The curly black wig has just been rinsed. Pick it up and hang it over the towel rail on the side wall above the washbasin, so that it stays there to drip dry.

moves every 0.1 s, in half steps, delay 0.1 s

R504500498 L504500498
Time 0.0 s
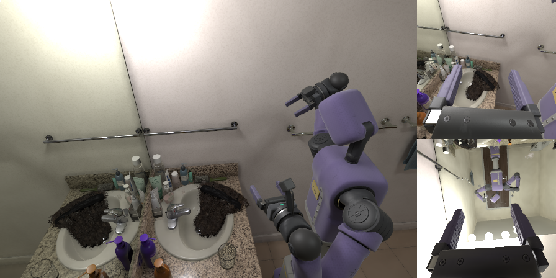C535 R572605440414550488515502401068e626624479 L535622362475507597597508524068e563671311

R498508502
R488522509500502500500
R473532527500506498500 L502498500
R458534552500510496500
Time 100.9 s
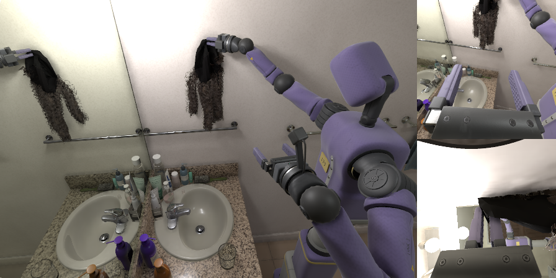C535 R497559524417496555497600502009e576594475 L535589361475507597597507524068e579625292

hold
hold
hold
hold
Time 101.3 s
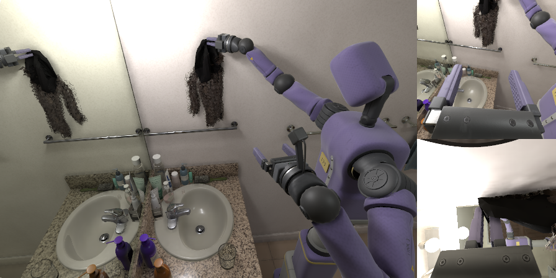C535 R497559523417497555497600502009e576594475 L535589361475507597597507524068e579625292

hold
hold
hold
hold
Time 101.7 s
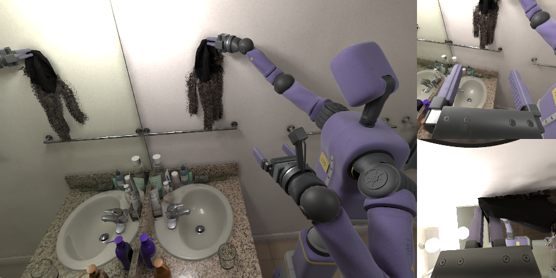C535 R497559523417497555497600502009e576594475 L535589361475507597597507524068e579625292

hold
hold
hold
hold
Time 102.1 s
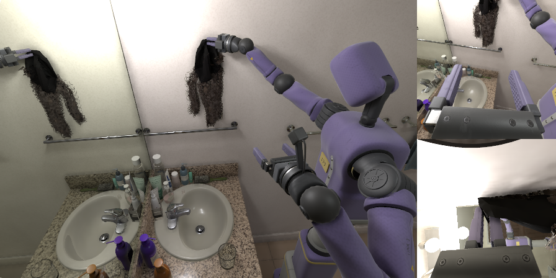C535 R497559523417497555497600502009e576594475 L535589361475507597597507524068e579625292

hold
hold
hold
hold
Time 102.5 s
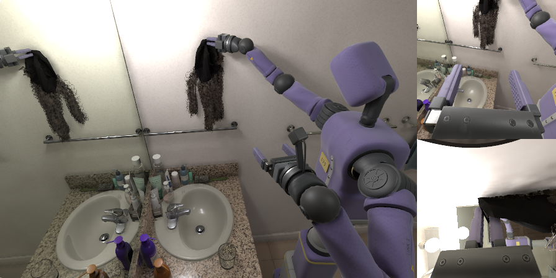C535 R497559523417497555497600502009e576594475 L535589361475507597597507524068e579625292

hold
hold
hold
hold
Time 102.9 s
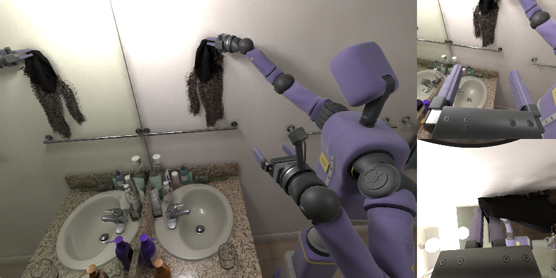C535 R497559523417497555497600502009e576594475 L535589361475507597597507524068e579625292

hold
hold
hold
hold
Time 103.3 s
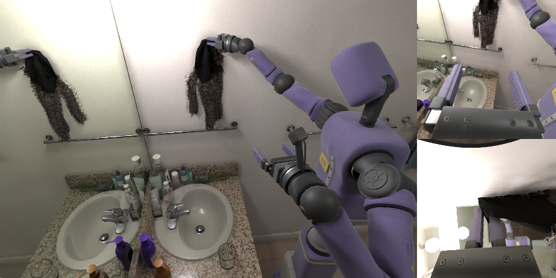C535 R497559523417497555497600502009e576594475 L535589361475507597597507524068e579625292

hold
hold
hold
hold
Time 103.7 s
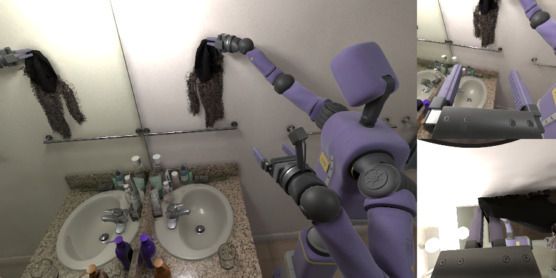C535 R497559523417497555497600502009e576594475 L535589361475507597597507524068e579625292

hold
hold
hold
hold
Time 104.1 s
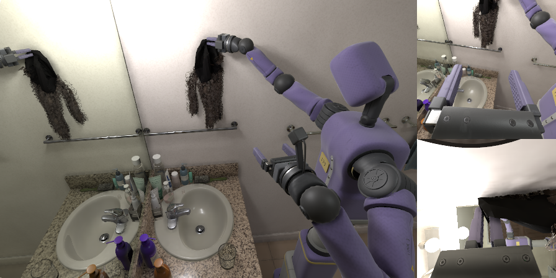C535 R497559523417497555497600502009e576594475 L535589361475507597597507524068e579625292

hold
hold
hold
hold
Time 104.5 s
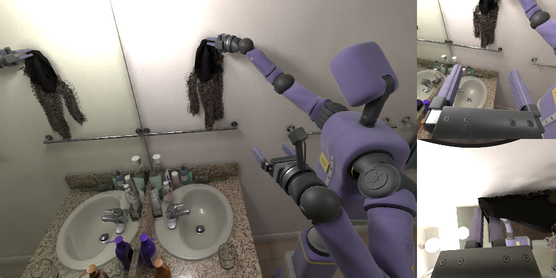C535 R497559523417497555497600502009e576594475 L535589361475507597597507524068e579625292

hold
hold
hold
hold
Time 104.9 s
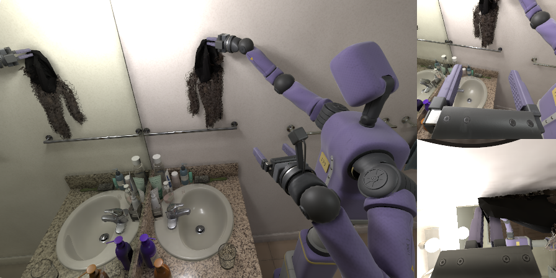C535 R497559523417497555497600502009e576594475 L535589361475507597597507524068e579625292

hold
hold
hold
hold
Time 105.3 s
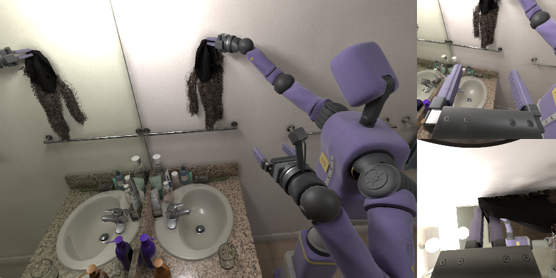C535 R497559523417497555497600502009e576594475 L535589361475507597597507524068e579625292

hold
hold
hold
hold
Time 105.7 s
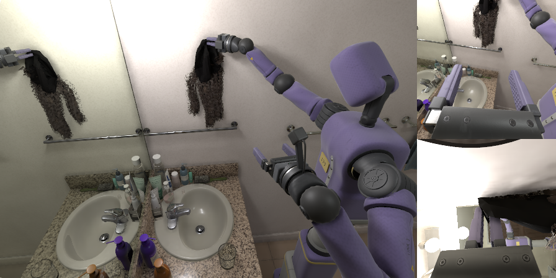C535 R497559523417497555497600502009e576594475 L535589361475507597597507524068e579625292

hold
hold
hold
hold
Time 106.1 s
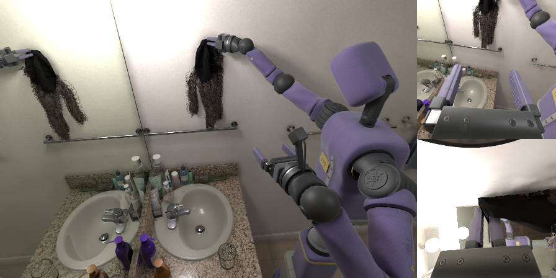C535 R497559523417497555497600502009e576594475 L535589361475507597597507524068e579625292

hold
hold
hold
hold
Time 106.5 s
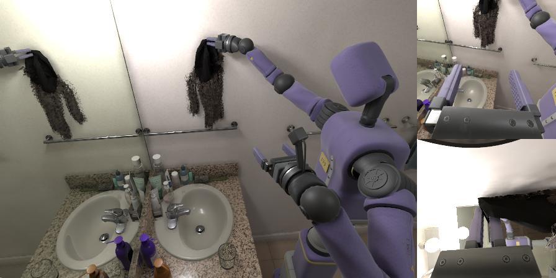C535 R497559523417497555497600502009e576594475 L535589361475507597597507524068e579625292

hold
hold
hold
hold
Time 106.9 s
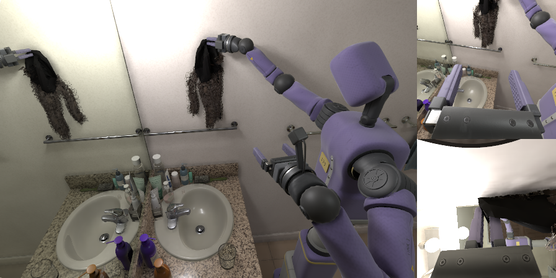C535 R497559523417497555497600502009e576594475 L535589361475507597597507524068e579625292

hold
hold
hold
hold
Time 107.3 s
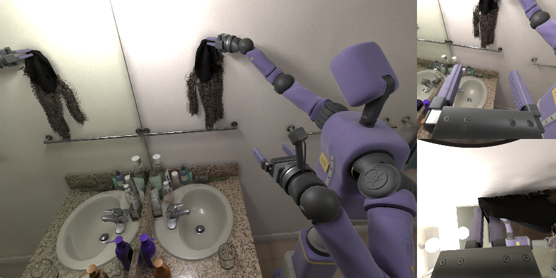C535 R497559523417497555497600502009e576594475 L535589361475507597597507524068e579625292

R504514502498500498500
R504530500498500496500
R504550498496500494500
R504564498494500490500
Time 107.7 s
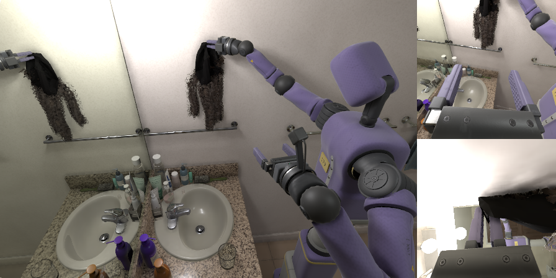C535 R497563523417499555499600501009e577596476 L535589361475507597597507524068e579625292

R506574498491500488500
R506578498491500488500
R504580496491500488500
R504582496491500488500
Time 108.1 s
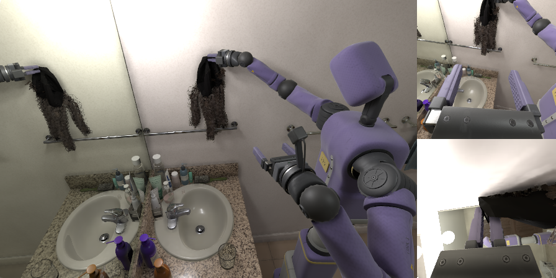C535 R497579523417508555507600496009e582602479 L535589362475507597597507524068e579625292

R504584498491500488500
R504584498491500488500
R504582498491500488500
R506578498493500488500
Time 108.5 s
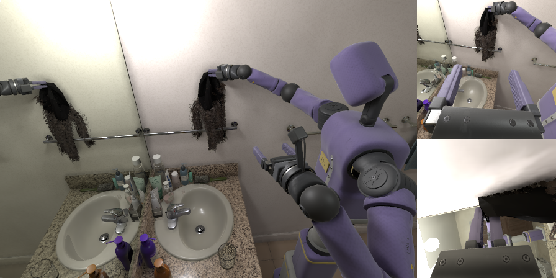C535 R497598523418518554515598490009e587607481 L535589362475507597597507524068e579625292

R506576496493500488500
R506576496493500488500
R504576496494500490500
R504574498494500490500
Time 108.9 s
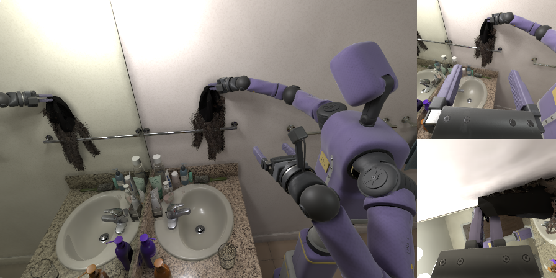C535 R497615523420528553523596485009e589610482 L535589362475507597597507524068e579625292

R504574498494500490500
R506574496494500490500
R506574496493500488500
R506574496493500488500
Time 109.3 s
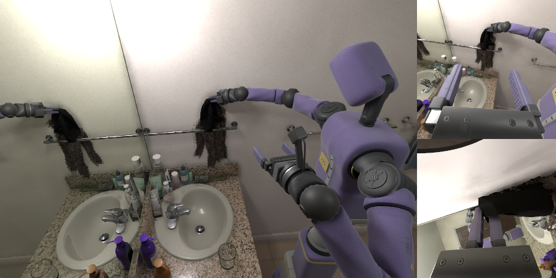C535 R497632523422536551530593480009e589614482 L535589362475507597597507524068e579625292

R504574496494500490500
R504570496494500490500
R504558496494500492500e477512489
R506540496496502494500
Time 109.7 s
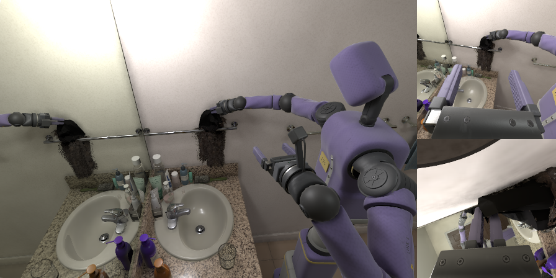C535 R498649523425545549537590476009e586618480 L535589362475507597597507524068e579625292

R506518496
R506504496500500498500
hold
hold
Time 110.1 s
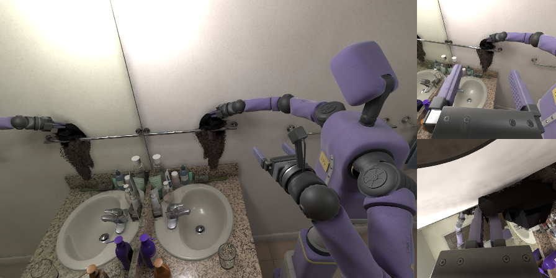C535 R498653523426547549539588475009e585619479 L535589362475507597597507524068e579625292

hold
hold
hold
R504496494
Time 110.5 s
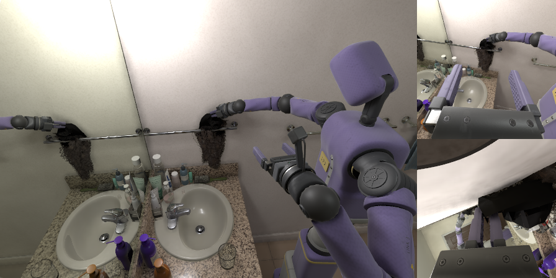C535 R498653523426547549539588475009e585619479 L535589362475507597597507524068e579625292

hold
hold
hold
hold
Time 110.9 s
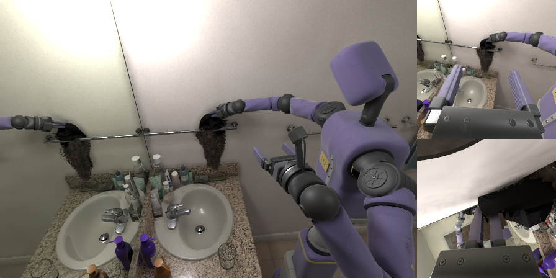C535 R498652523426547549539588475009e585619479 L535589362475507597597507524068e579625292

hold
hold
hold
hold
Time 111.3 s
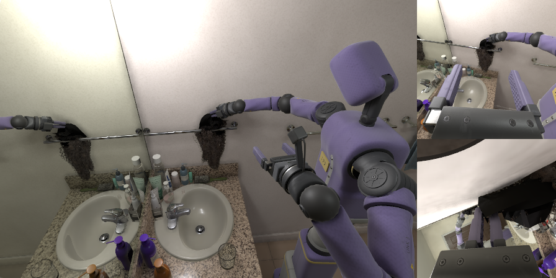C535 R498652523426547549539588475009e585619479 L535589362475507597597507524068e579625292

hold
hold
hold
hold
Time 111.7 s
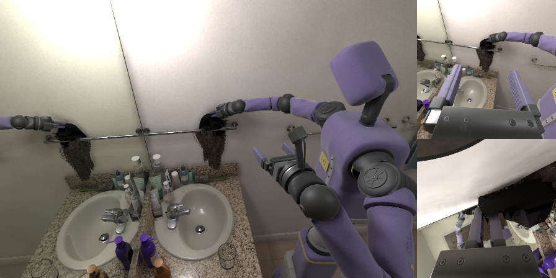C535 R498652523426547549539588475009e585619479 L535589362475507597597507524068e579625292

hold
hold
hold
hold
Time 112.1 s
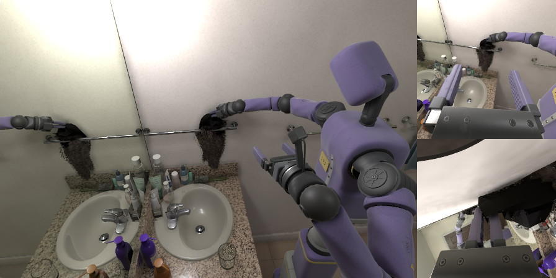C535 R498652523426547549539588475009e585619479 L535589362475507597597507524068e579625292

hold
hold
hold
hold
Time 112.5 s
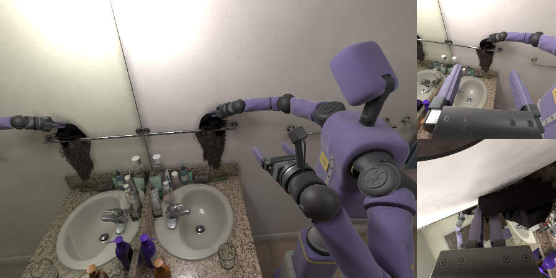C535 R498652523426547549539588475009e585619479 L535589362475507597597507524068e579625292

hold
hold
hold
hold
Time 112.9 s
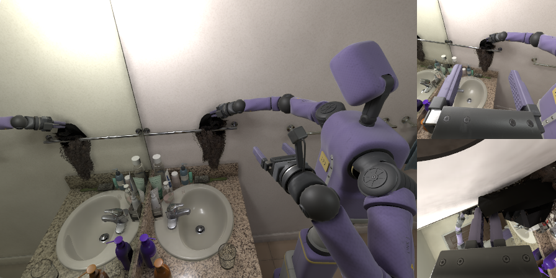C535 R498652523426547549539588475009e585619479 L535589362475507597597507524068e579625292

hold
hold
hold
hold
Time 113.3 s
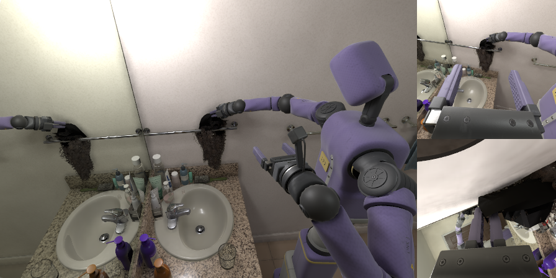C535 R498652523426547549539588475009e585619479 L535589362475507597597507524068e579625292

hold
hold
hold
hold
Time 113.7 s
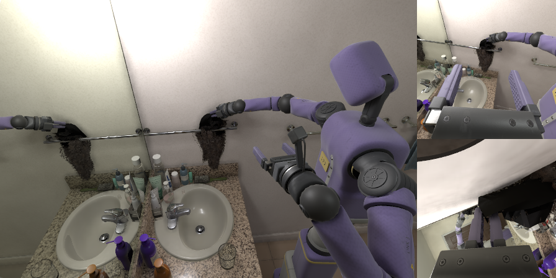C535 R498652523426547549539588475009e585619479 L535589362475507597597507524068e579625292

hold
hold
hold
hold
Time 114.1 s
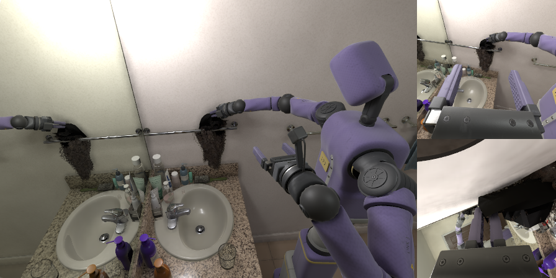C535 R498652523426547549539588475009e585619479 L535589362475507597597507524068e579625292

hold
hold
hold
hold
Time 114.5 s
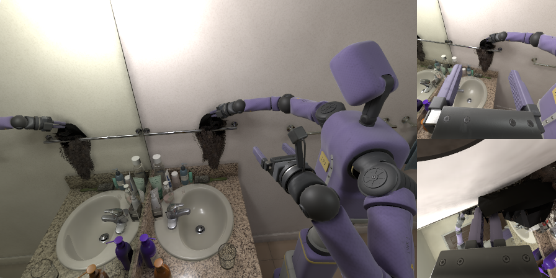C535 R498652523426547549539588475009e585619479 L535589362475507597597507524068e579625292

hold
hold
hold
hold
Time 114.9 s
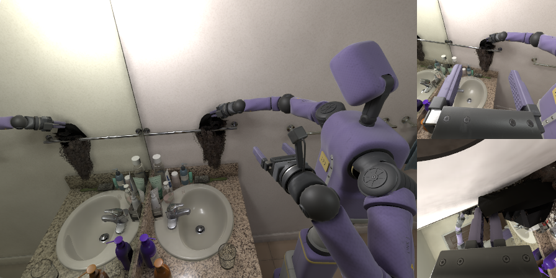C535 R498652523426547549539588475009e585619479 L535589362475507597597507524068e579625292

hold
hold
hold
hold
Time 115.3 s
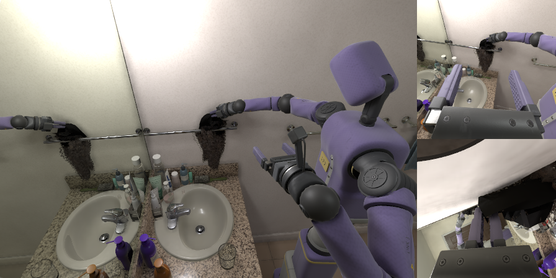C535 R498652523426547549539588475009e585619479 L535589362475507597597507524068e579625292

hold
hold
R505502482500498498500
R506508468502494494500
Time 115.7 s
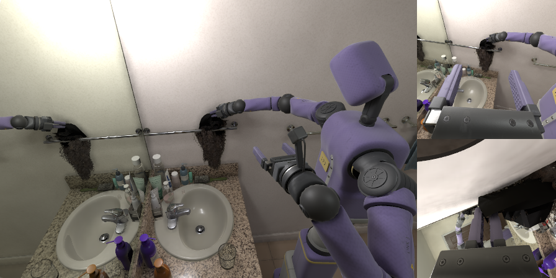C535 R498653522426547549539588475009e585619479 L535589362475507597597507524068e579625292

R508514454506490490500
R507520444507488488500
R507526442509484488500
R507532446509482486500
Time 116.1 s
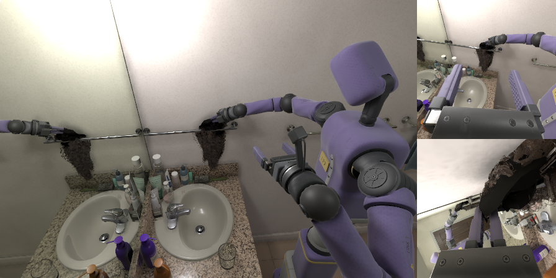C535 R498657512426550545548586482009e587619480 L535589362475507597597507524068e579625292

R506540452511482483500
R506546458513480483500
R506550466513478483500
R505554474515478483500
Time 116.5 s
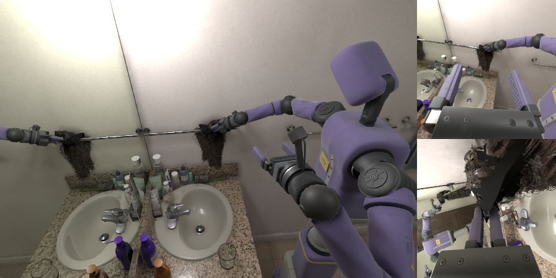C535 R499666503427555539559580497009e588621480 L535589362475507597597507524068e579625292

R503556484517478483500
R504556490517476483500
R504546496513480485500
R504532500510486490500
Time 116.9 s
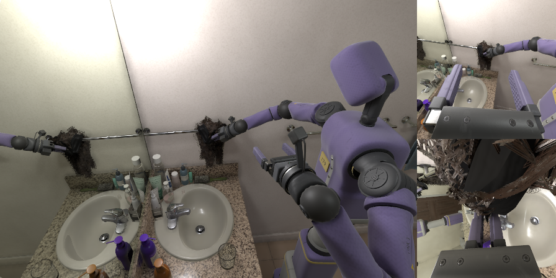C535 R499679500428560534568571518008e585625477 L535589362475507597597507524068e579625292

R504514500506494496500
hold
hold
hold
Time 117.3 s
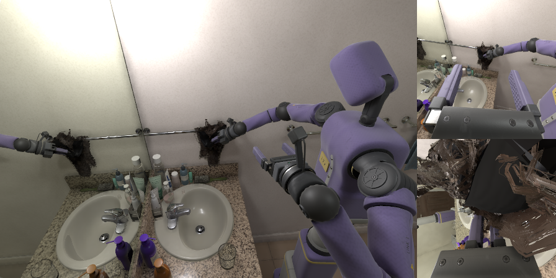C535 R499682501428561533569569523008e583627476 L535589362475507597597507524068e579625292

hold
hold
hold
hold
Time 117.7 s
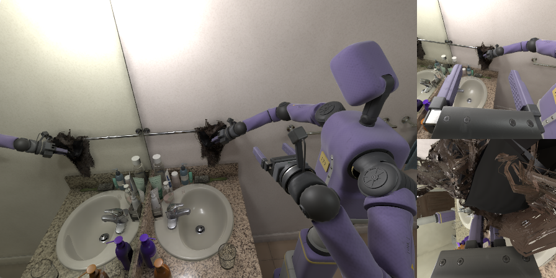C535 R499682501428561533569569523008e583627476 L535589362475507597597507524068e579625292

hold
hold
hold
hold
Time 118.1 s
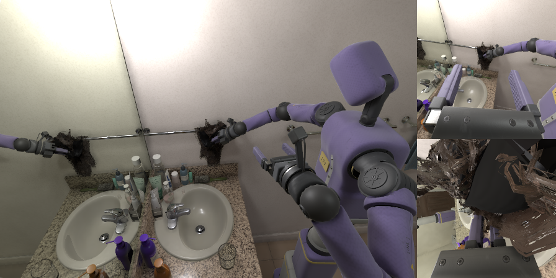C535 R499682501428561533569569523008e583627476 L535589362475507597597507524068e579625292

hold
hold
hold
hold
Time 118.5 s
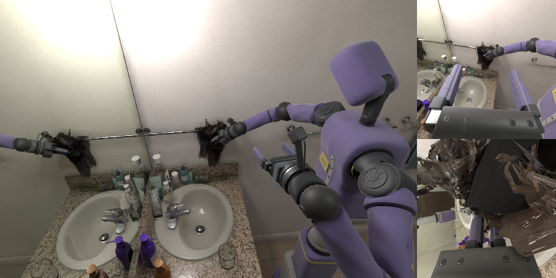C535 R499682501428561533569569523008e583627476 L535589362475507597597507524068e579625292

hold
hold
hold
hold
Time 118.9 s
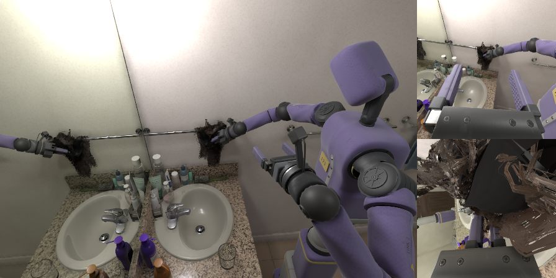C535 R499682501428561533569569523008e583627476 L535589362475507597597507524068e579625292

hold
hold
hold
hold
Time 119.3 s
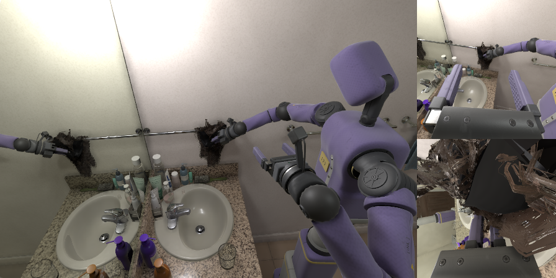C535 R499682501428561533569569523008e583627476 L535589362475507597597507524068e579625292

hold
hold
hold
hold
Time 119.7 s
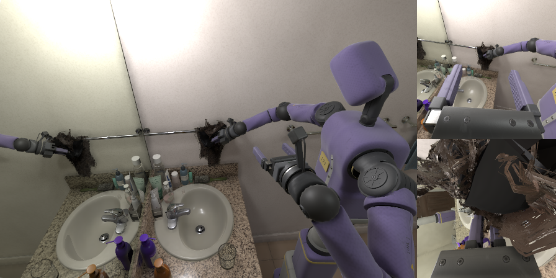C535 R499682501428561533569569523008e583627476 L535589362475507597597507524068e579625292

hold
hold
hold
hold
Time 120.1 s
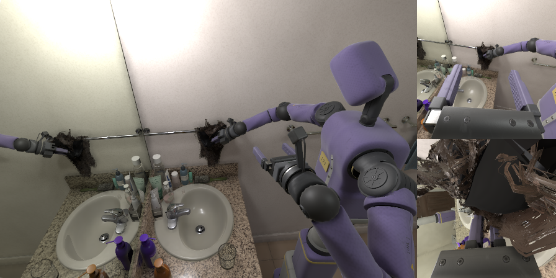C535 R499682501428561533569569523008e583627476 L535589362475507597597507524068e579625292

hold
hold
hold
hold
